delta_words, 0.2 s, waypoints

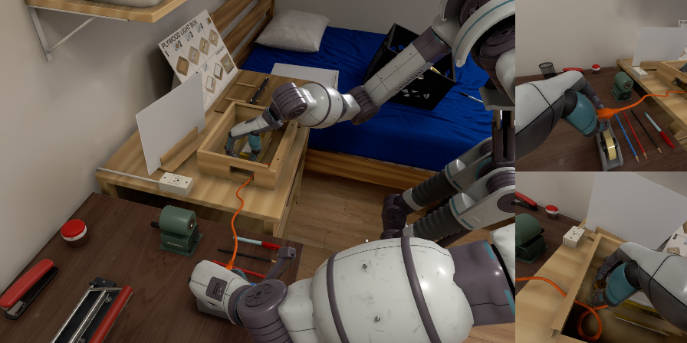R -20 725 858, -7 98 -20, -94 0 35, 18, tips 21 39 153, 34 77 154, 9 78 154. L -44 671 407, 9 84 53, 96 6 -26, 10, tips 21 -36 153, 24 -76 155, 9 -56 78. Base. Camera 764, 3 66 75, 100 -4 0

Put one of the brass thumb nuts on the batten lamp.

R right 0 open 1t500499500i500501501m500501500 L right 0 tipaway 0 close 10t502477493i503523492m500500501
